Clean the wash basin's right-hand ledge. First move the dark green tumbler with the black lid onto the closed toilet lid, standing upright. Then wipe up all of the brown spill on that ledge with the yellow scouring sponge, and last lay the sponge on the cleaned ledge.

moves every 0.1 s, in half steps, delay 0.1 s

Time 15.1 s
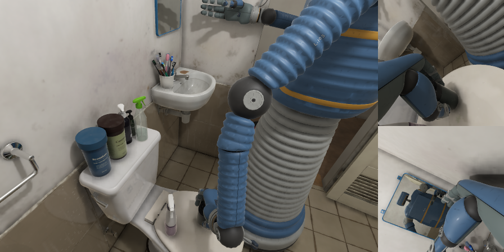C536 R536523559412489454454508588153t526483696i537667699m507668700r478668694e710544596 L535716370473594521487519403058t526467697i537385700m507382699r478389694e545559360

hold
hold
hold
Lt502490499i499509498m501505499
Lt501497500i500503500m500502500
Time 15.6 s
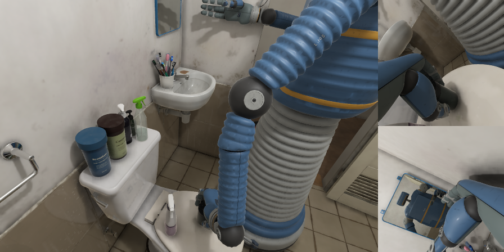C536 R536523559412489455454508588153t526483696i537667699m507668700r478668694e710544596 L535717371473594521488518402058t526467697i537385700m507381699r478389694e545560360

Lt500501500i500499500m500499500r500499500
Lt500502500i500498500m500498500r500497500
Lt500503500i500497500m500497500r500496500
Lt500504500i500496500m500496500r500495500
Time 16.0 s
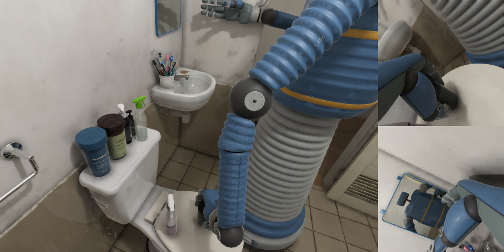C536 R536523559412489455454508588153t526483696i537667699m507668700r478668694e710544596 L535717370473594521488518402062t526469698i537383700m507379699r478388694e546560360

Lt500512500i500486500m500487500r500483500
Lt501516500i500482499m500484500r500482501
Li500487499m500490500r500482500
Li500494500
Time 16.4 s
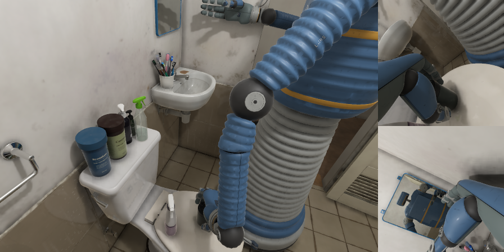C536 R536523559412489455454508588153t526483696i537667699m507668700r478668694e710544596 L535718370473594521488518402086t526480698i537369700m507367699r478372694e546560360

hold
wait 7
L502496499
L506482500
L512464498e461466497
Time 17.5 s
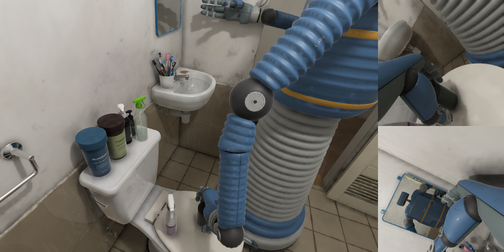C536 R536523559412489455454508588153t526483696i537667699m507668700r478668694e710544596 L535717370473594521488518402097t527486698i537363700m507364699r478363694e545560360

L518440498
L525422497
L532412501
L537406502
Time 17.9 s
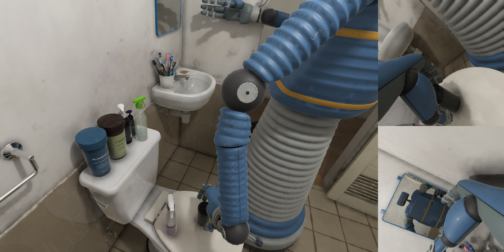C536 R536523559412489455454508588153t526483696i537667699m507668700r478668694e710544596 L537710370472594520488517402097t527486698i537363700m507364699r478363694e538553360

L546400504
L555398505
L561402510
L557410511
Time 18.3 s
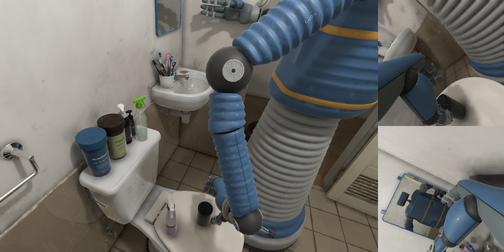C536 R536523559412489455454508588153t526483696i537667699m507668700r478668694e710544596 L545693370471594519488516402097t527486698i537363700m507364699r478363694e525539360

L548428508
L537446508
L523468504
hold
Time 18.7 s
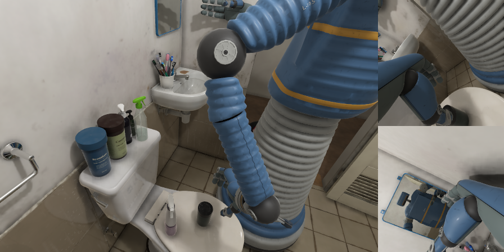C536 R536523559412489455454508588153t526483696i537667699m507668700r478668694e710544596 L552683371472594519488517402097t527486698i537363700m507364699r478363694e522533360

hold
hold
hold
hold
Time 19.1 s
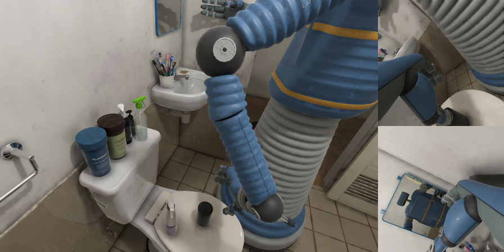C536 R536523559412489455454508588153t526483696i537667699m507668700r478668694e710544596 L553682371472594520488518402097t527486698i537363700m507364699r478363694e522533360

hold
L501498502
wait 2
L500498500t500501501i499499500m500501500
L500498500t500508501i497491501m500517496r500510498
Lt500518501i494480500m501552468r500543483
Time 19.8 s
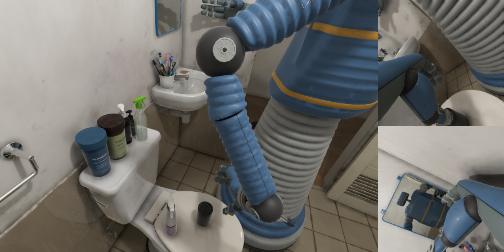C536 R536523559412489455454508588153t526483696i537667699m507668700r478668694e710544596 L553682372473594521488518402099t526489698i536360700m507368698r478365693e522533360

Lt500522500i492479499m503561439r502569446
Lt501518499i493481497m504541432r503557423
Lt500513497i496489497m502515456r503525436
Lt500507498m501502483
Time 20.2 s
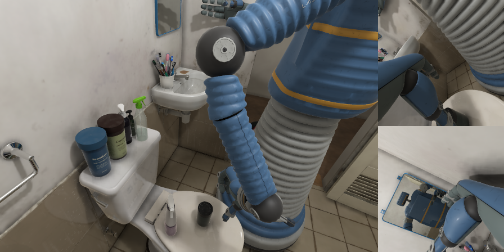C536 R536523559412489455454508588153t526483696i537667699m507668700r478668694e710544596 L553682372473594521488518402106t527513698i527335698m510429626r481436617e522533360

Lm500501494r501499490
Lr500500497
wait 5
L501496502t500499500i499503501
L498484511500496500500t500491502i499518503
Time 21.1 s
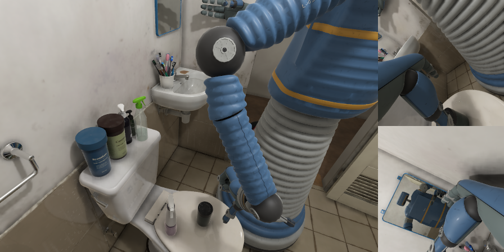C536 R536523559412489455454508588153t526483696i537667699m507668700r478668694e710544596 L553682372473594521488518402110t526517696i527333697m510430620r482435607e522533360

L492470524501492497500t500489501i500520502
L483450542502486495500t500484501i500515501
L479434559502482493500t500488500i500510500
L472416576503476490500t500488500i500512500e454414515
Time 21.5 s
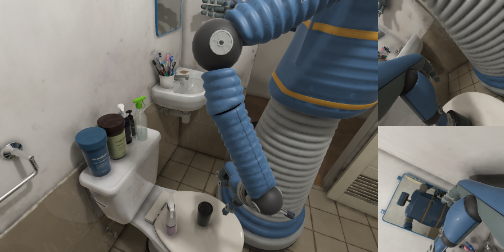C536 R536523559412489455454508588153t526483696i537667699m507668700r478668694e710544596 L552677376473594520493518402084t527502698i527354700m510430620r482435607e519530361

L468402586503474490500t500487500i500511500
L464392594505470490500t500488500i500511500
L463390598507470489500t500489500i500511500
L463390603507470489500t500490500i500504500
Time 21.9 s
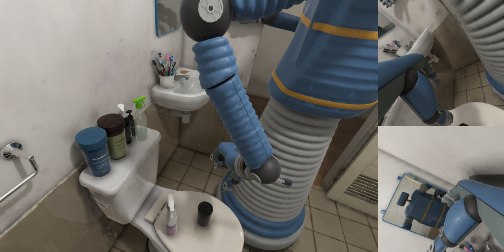C536 R536523559412489455454508588153t526483696i537667699m507668700r478668694e710544596 L546662389475596516509518402062t527487698i527368700m510430620r482435607e512515364

L465392608509468488500t500490500i500504500
L466396612509468488500t500498500i500505500m500500499r500500499
L470400615509468488500t500499500i500502500m500499500r500500499
L471406619507466489500t500498500i500503500m500500499
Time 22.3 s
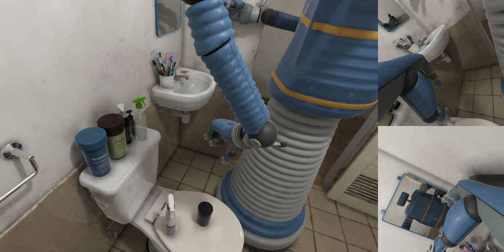C536 R536523559412489455454508588153t526483696i537667699m507668700r478668694e710544596 L540644408479597514530520407050t527479698i527376700m511430619r482435606e506495368

L474410622507466489500t500491499i500508499m500500497r500500497
L476416626507466489500t500499500i500501500m500500501r500500501
L479420629509466488500t499500500i500497500
L480424633509466488500t500502500m500500502r500500502
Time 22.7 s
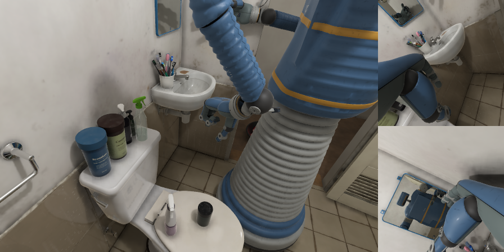C536 R536523559412489455454508588153t526483696i537667699m507668700r478668694e710544596 L537632426483598512547519414044t527475698i527378700m511430618r482436605e504485373

L483428634509466488500
L483430636507466489500e497462563
L485432635507464489500e499464566
L484434638507464489500e501466572
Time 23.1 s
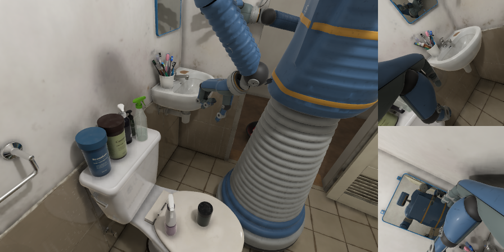C536 R536523560412489455454508588153t526483696i537667699m507668700r478668694e710544596 L534621447487599511564517425047t527475698i527375700m511430620r482435607e503477383

L486434637509464488500e503468571
L484438638509464488500e506472576
L484442638509464488500e508472580
L483450640509464488500e511482583
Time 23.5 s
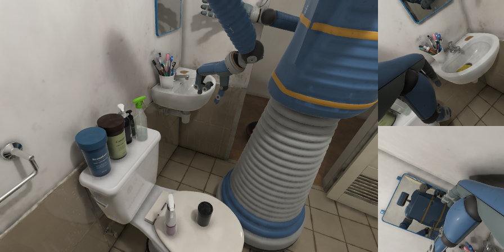C536 R536523560412489455454508588153t526483696i537667699m507668700r478668694e710544596 L531611472493599512581513443047t527475698i527375700m511430620r482435607e504471398

L480456644509464488500e514488584
L478468644507464489500e518500589
L474476646507464489500e519508587
L474484646507462489500e521522586
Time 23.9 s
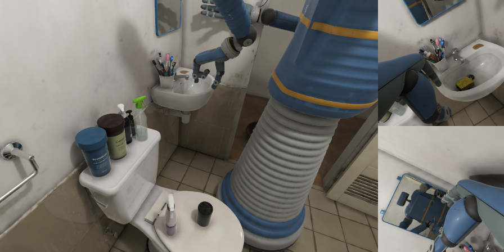C536 R536523560412489455454508588153t526483696i537667699m507668700r478668694e710544596 L528606492497599513591508459047t527475698i527375700m511430620r482435607e506469409

L473490644509462488500
L474496633509466488500
L472504617507470491500
L466522589506478494500
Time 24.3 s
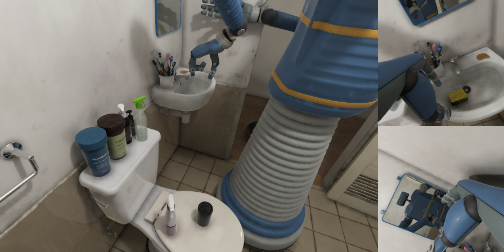C536 R536523560411489455454508588153t526483696i537667699m507668700r478668694e710544595 L524605516501599514598502478047t527475698i527375700m511430620r482435607e510473423

L459542564506486498500
L454564538
L454580521e509570512
L460586506e508576505
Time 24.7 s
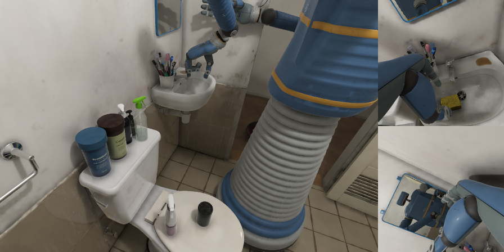C536 R536523560412489455454508588153t526483696i537667699m507668700r478668694e710544595 L519612527503599515599499487047t527475698i527375700m511430620r482435607e513479431

L467586497503500503500
L476570494
L483554489
L491534488
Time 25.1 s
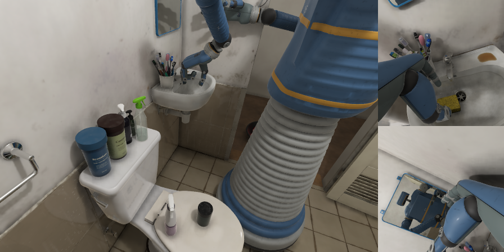C536 R536523560412489455454508588153t526483696i537667699m507668700r478668694e710544596 L514625528503599516599499487047t527475698i527375700m511430620r482435607e514489432

L495518491
hold
hold
hold
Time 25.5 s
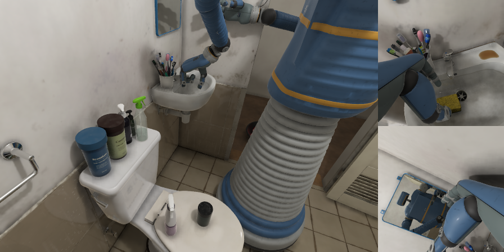C536 R536523560412489455454508588153t526483696i537667699m507668700r478668694e710544596 L513628527502599517599500487047t527475698i527375700m511430620r482435607e515492432

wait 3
L501496496
L502496493
hold
hold
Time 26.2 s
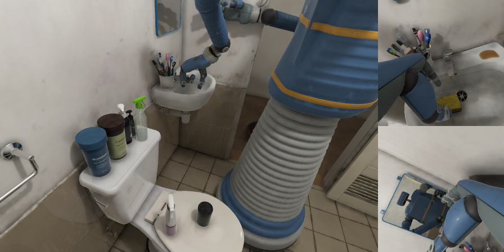C536 R536523560412489455454508588153t526483696i537667699m507668700r478668694e710544596 L513628527502599517599500487047t527475698i527375700m511430620r482435607e515492431

hold
hold
L501512497
L502528495
L504550492
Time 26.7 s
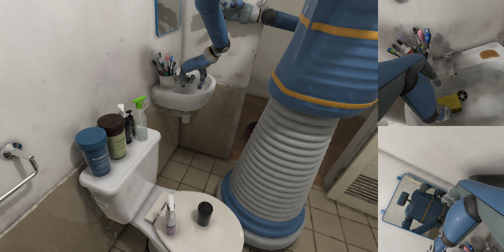C536 R536523560412489455454508588153t526483696i537667699m507668700r478668694e710544596 L513630527502599517599500487047t527475698i527375700m511430620r482435607e515493432

L503562490
L497568491e516560503
L489564493
L485558493
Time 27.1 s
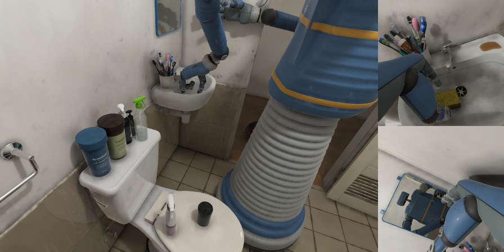C536 R536523560412489455454508588153t526483696i537667699m507668700r478668694e710544596 L512639526502599517599500487047t527475698i527375700m511430620r482435607e517499432

L486550497
L492544496
L495538498
L497534499
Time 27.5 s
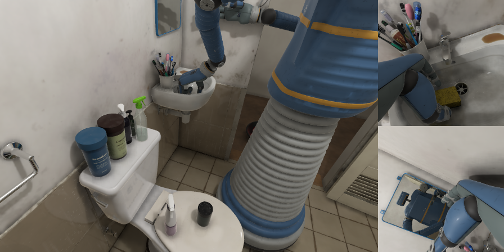C536 R536523560412489455454508588153t526483696i537667699m507668700r478668694e710544596 L510648526503599517599500487047t527475698i527375700m511430620r482435607e519506433

L497528499
L499520498
hold
hold
